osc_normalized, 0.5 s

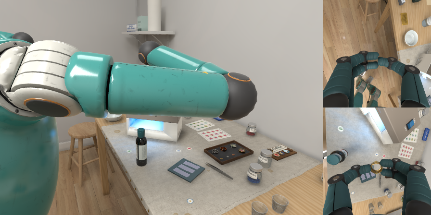R 473 -248 963, 42 -1 -91, 84 -38 39, 18, tips 0 -20 130, 12 14 130, -12 15 131. L 444 318 984, 41 9 -91, 60 -78 20, 0, tips 0 8 128, 12 -4 130, -12 -4 130. Base. Camera -181 -537 1226, 86 39 -33, 42 -91 1

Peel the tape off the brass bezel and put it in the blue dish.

[0.000, 0.000, 0.000, 0.000, 0.000, 0.000, 0.95, 0.000, 0.000, 0.000, 0.000, 0.000, 0.000, 0.000, 0.000, 0.000, 0.000, 0.000, 0.000, 0.000, 0.000, 0.000, 0.99, 0.000, 0.000, 0.000, 0.000, 0.000, 0.000, 0.000, 0.000, 0.000, 0.217, 0.166, -0.304]
